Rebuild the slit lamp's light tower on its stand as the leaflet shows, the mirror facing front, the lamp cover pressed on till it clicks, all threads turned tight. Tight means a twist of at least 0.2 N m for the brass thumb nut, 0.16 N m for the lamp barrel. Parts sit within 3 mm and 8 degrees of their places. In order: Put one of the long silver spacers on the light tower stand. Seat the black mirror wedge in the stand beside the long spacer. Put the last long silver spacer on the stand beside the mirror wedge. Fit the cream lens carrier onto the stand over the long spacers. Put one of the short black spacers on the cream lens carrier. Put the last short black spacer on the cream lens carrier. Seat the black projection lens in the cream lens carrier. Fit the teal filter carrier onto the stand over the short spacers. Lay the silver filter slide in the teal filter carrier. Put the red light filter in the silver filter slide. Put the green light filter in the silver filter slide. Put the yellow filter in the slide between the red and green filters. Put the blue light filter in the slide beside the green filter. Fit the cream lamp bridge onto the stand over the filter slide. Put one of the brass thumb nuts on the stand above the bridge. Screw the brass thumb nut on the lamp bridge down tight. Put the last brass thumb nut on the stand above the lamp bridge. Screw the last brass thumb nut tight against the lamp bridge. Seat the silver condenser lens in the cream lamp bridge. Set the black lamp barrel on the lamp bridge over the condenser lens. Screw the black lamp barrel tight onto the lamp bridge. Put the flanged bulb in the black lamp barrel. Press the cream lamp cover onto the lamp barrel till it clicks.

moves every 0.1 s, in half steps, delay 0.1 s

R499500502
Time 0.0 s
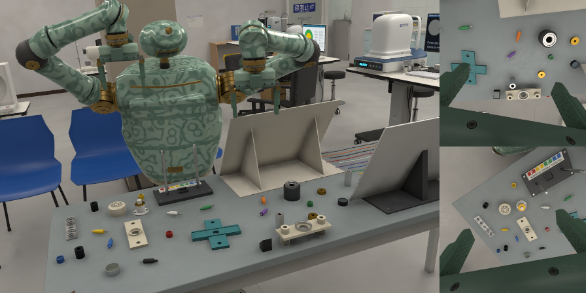C520 R422555548500600500600500504110e355524552 L523576522501600500600500504110e569540574

L507502498501492496500
L519504495503478493500
R500498500 L539510487503456482500
L559516480505434472500
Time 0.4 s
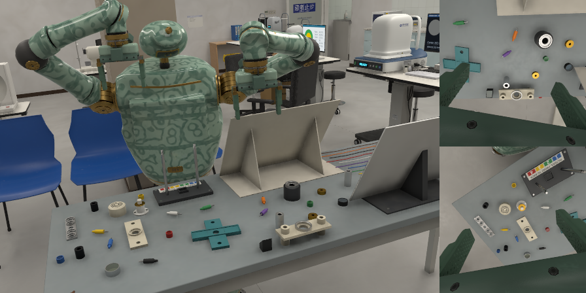C520 R422555548500600500600500504110e355524552 L526577521504600501599496515110e569539574

L572518474501418464500
L580520471496412460500
L580520471491414458500
L579518473486416454500
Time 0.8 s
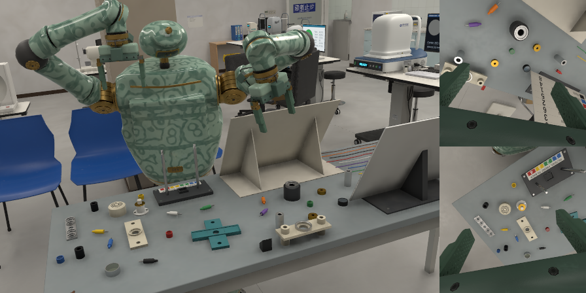C520 R422555548500600500600500504110e355524552 L541581515526596511570473566110e564533572

L564514478486432460500
L547510484487454472500e481494482
L527506491491474484500e493502491
L511502498495490492500
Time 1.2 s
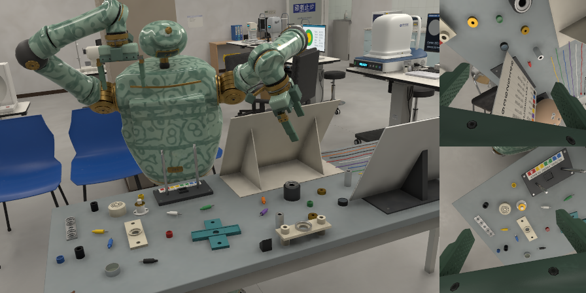C520 R422555548500600500600500504110e355524552 L553584511543589518528468590110e558529568

hold
hold
hold
hold
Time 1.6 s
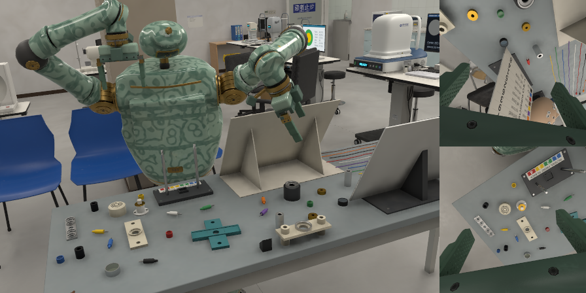C520 R422555548500600500600500504110e355524552 L554584511545588517526469591110e558529567

L499480502
L497460501
L497448501
L499452502
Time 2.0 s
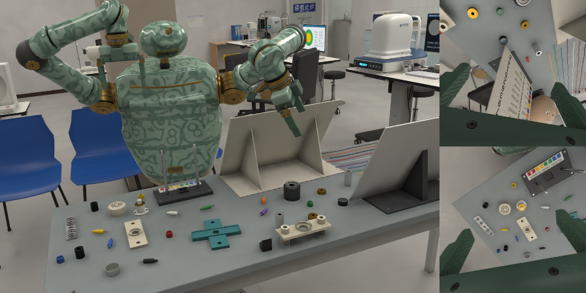C520 R422555548500600500600500504110e355524552 L553579511545588517526469591110e557527568

L502470501
hold
L500498500
hold
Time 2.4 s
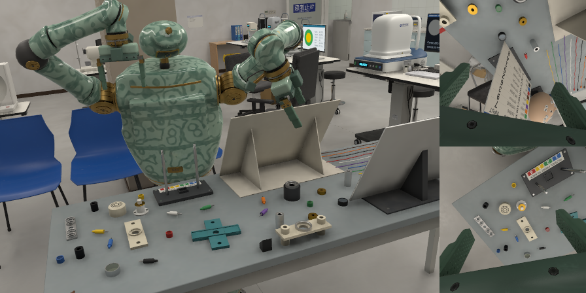C520 R422555548500600500600500504110e355524552 L553574511544588517526469591110e555524569

L499498502
hold
L501498503
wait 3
B500501504
B500503514
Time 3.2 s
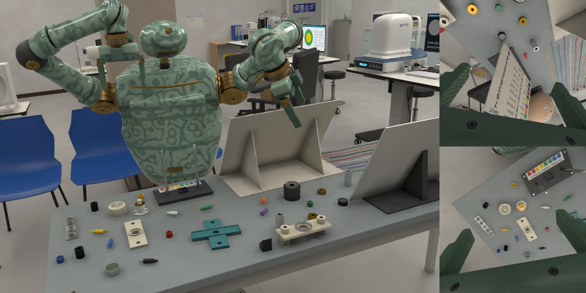C520 R422555548500600500600500504110e355524552 L554574511545588517526469591110e555524569

B501506529
B502509544
B502511557
B501513567
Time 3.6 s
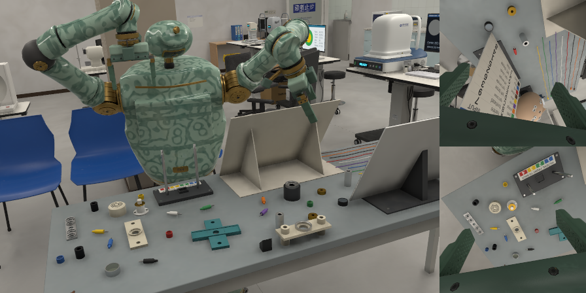C520 R433555545500600500599499513110e364524545 L568574522543588522517469593110e561524577

B501515573
B502515575
B502514572
B502513567
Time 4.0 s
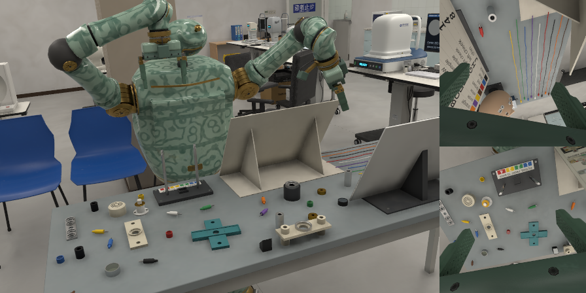C520 R458555545500600500594500534110e389524530 L594574549537588530497469595110e576524602

B502512557
B501509545
B501506530
B500503515
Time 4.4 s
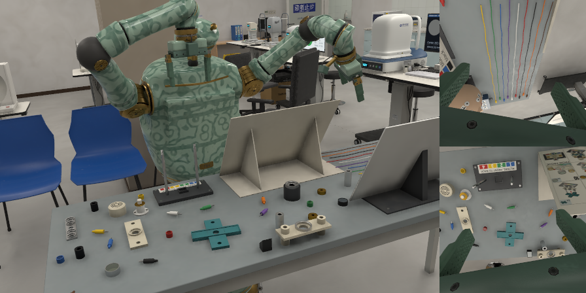C520 R475555547500600500588500548110e412524521 L610574572532588535483469593110e584524623

hold
hold
L499498501
hold
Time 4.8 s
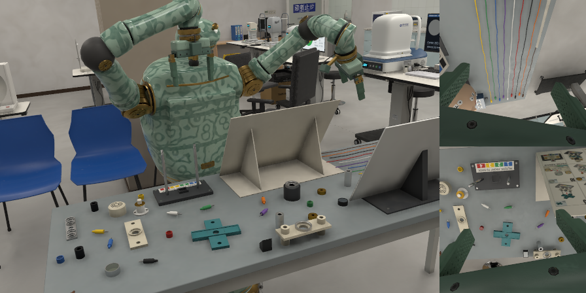C520 R477555547500600500587500549110e416524520 L610574575532588536481469593110e585524627

hold
hold
R508512491499512499460
R521526479499526496460
R539548457498548491460
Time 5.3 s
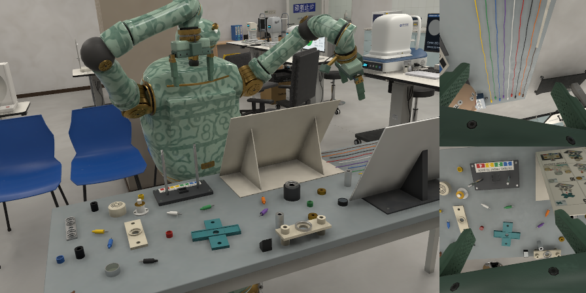C520 R477555547501600500589499546092e416525520 L610574575532588536481469593110e585524627

R553566442498566489473
R561580433498576486500
R565584429500580484500
R565584429501582483500
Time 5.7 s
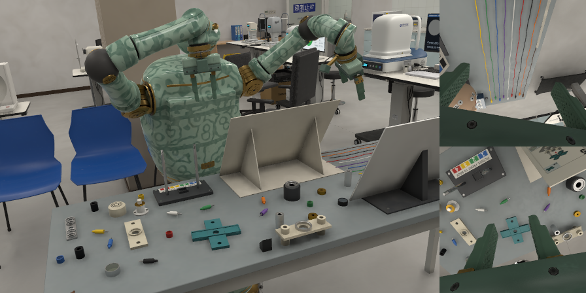C520 R487568536507600498600493506043e419534514 L610574574532588536481469593110e585524627

R567582427501582480500
R566582430504582480500e527576473
R568584429505582479500
R568584429507582478500
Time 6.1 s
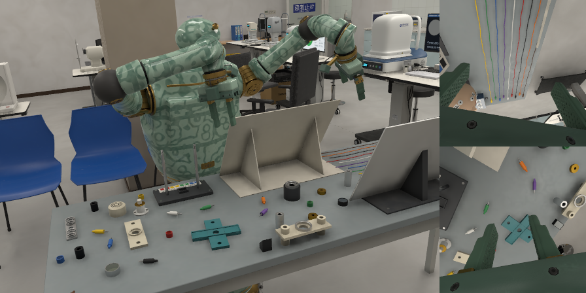C520 R501586521515599493584483449043e425547508 L610574574532588536481469593110e585524627

R567582427508580476500
R567580427511580477500
R568582429513580475500
R568582429514578474500
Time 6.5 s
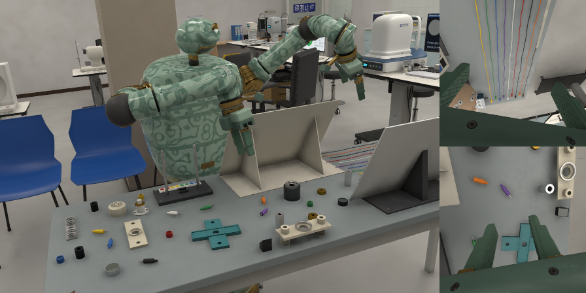C520 R516606504525596488532480408043e433567505 L610574574532588536481469593110e585524627

R568580429516578473500
R566578430517576471500
R562574434517570474500e543578518
R547556450514554480500
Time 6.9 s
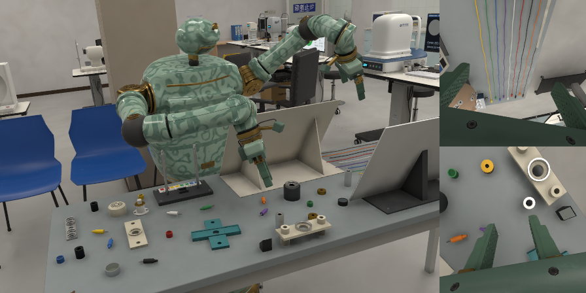C520 R528621491533593484482490402043e440579507 L610574574532588536481469593110e585524627

R530536468509536486500
R515514484503518492500
hold
hold
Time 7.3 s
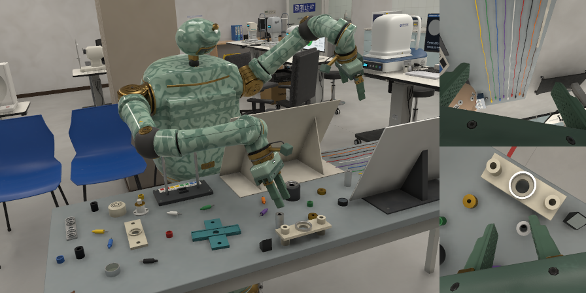C520 R535630483537591481455500411043e446588510 L610574574532588536481469593110e585524627

R500498500499500499500
R499500499
R493502498
R488506495
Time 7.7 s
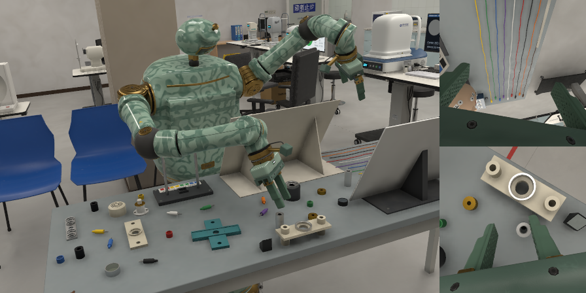C520 R535630483538591481455500411043e445588510 L610574574532588536481469593110e585524627

R483518493
R483530493
R488538495499500499500
R495540497
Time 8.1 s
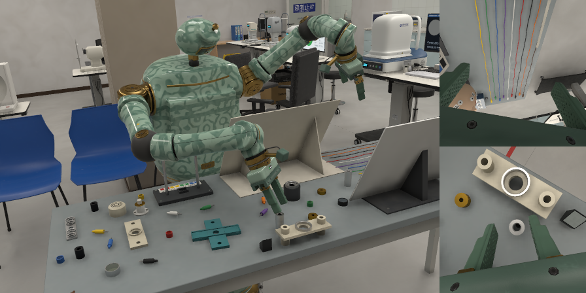C520 R532634482538591481455500411043e443590509 L610574574532588536481469593110e585524627

R500530500
R501520501
R499508501
hold
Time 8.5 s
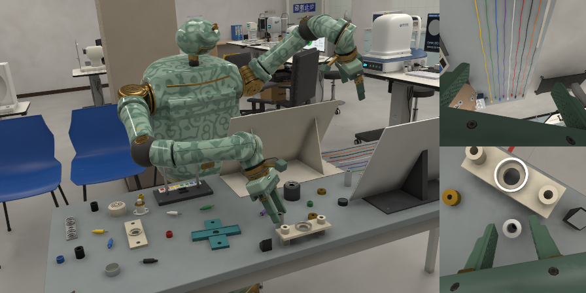C520 R532640482538590480455500411043e442594510 L610574574532588536481469593110e585524627

hold
R500498500500500500460
R500498500500500500460
R500498503500500500466
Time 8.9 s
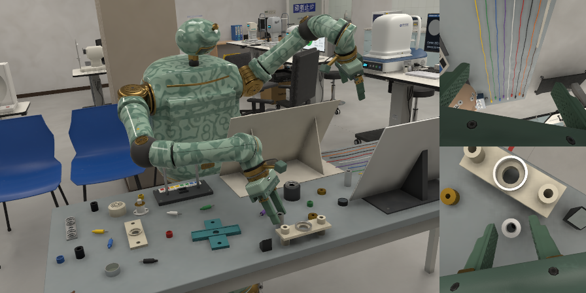C520 R532641482538590480455500411034e442594510 L610574574532588536481469593110e585524627

R499500501
hold
hold
hold
R499480501
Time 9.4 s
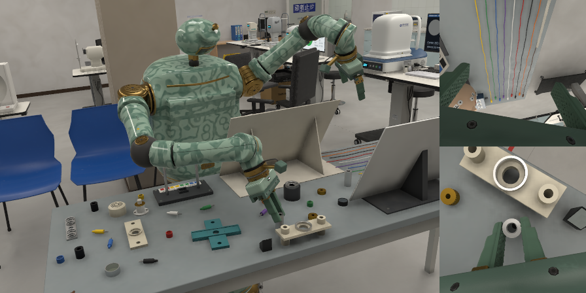C520 R532641482538590480455500411022e442594510 L610574574532588536481469593110e585524627

R494458508500494503500
R479436527498476510500
R460430549495454518500
R439428570494432527500
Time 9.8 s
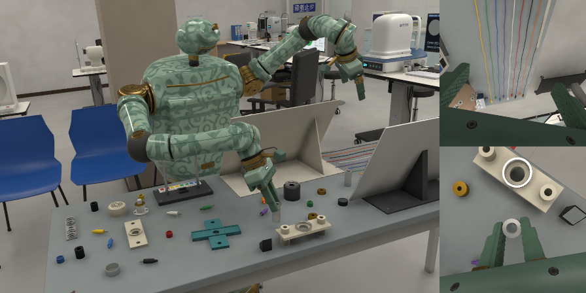C520 R529632485536592483465497406022e440590508 L611574574532588536481469593110e585524627

R424432586495416531500
R418434594500406530500
R416436596503404527500
R416434596506402522500
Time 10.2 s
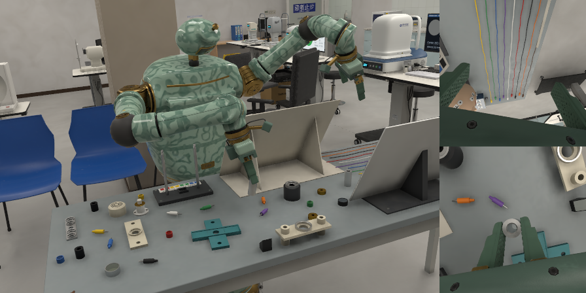C520 R514618502524597498525492404022e432575505 L610574574532588536481469593110e585524627

R416434596510402518500e470448500
R419432596515402514500
R419432596518402511500
R419432596521402505500
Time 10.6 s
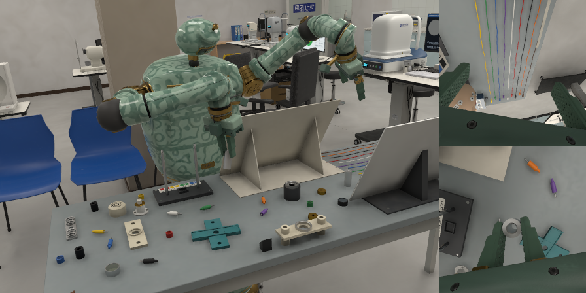C520 R498604522508598516582503442022e424564504 L610574574532588536481469593110e585524627

R418436597525402502500
R419456593529406496500
R424478586530414495500
R441498569526434493500
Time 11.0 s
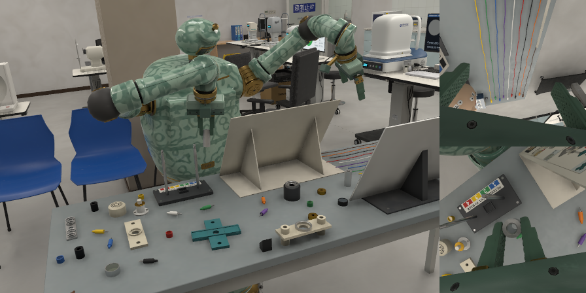C520 R481593541492594533600505507022e419557505 L610574574532588536481469593110e585524627

R460506546520456496500
R482506524511476498500
hold
hold
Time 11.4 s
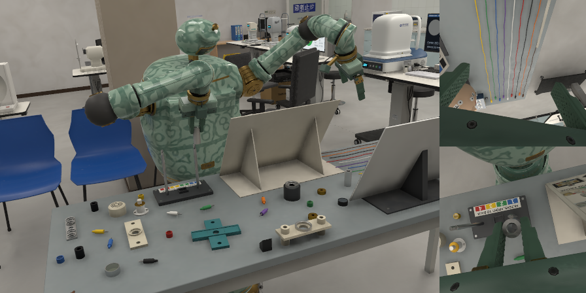C520 R475594549485590540594500535022e417560505 L610574574532588536481469593110e585524627

R499500501
R497500503
R494498505
R491496511
R486496515
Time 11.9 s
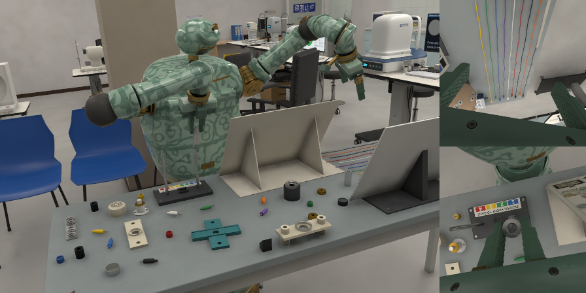C520 R474594550485590540594500535022e417560505 L610574574532588536481469593110e585524627

R486498515
R492502509
R497506503
R499514501
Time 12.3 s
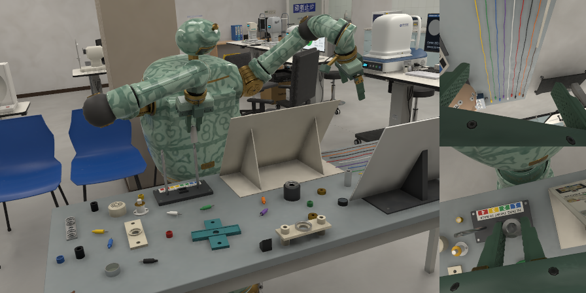C520 R472594552485590540594500535022e415560505 L610574574532588536481469593110e585524627

R499522501
R499532501
R500542500
R500562500
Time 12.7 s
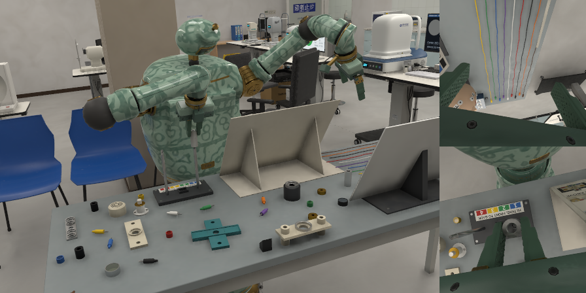C520 R472599552485590540594500535022e415563504 L610574574532588536481469593110e585524627

R500578500499500499500
R500588500
R500588497
R500590497
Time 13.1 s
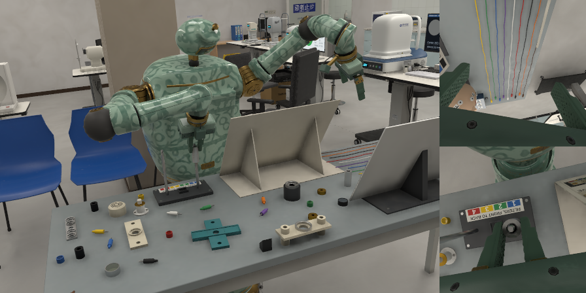C520 R472614552485590540594500535022e414571504 L610574574532588536481469593110e585524627

R501586499
R501570499
R501552499
R501534499
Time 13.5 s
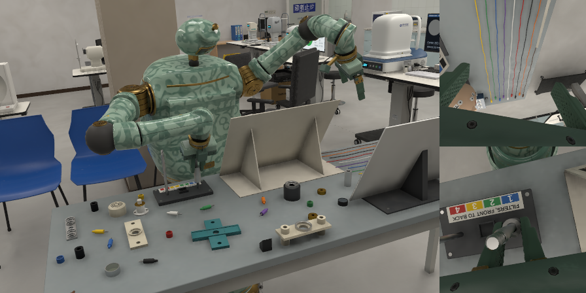C520 R472632552485590540594500535022e414581504 L610574574532588536481469593110e585524627

R501524499
R501512499
hold
hold
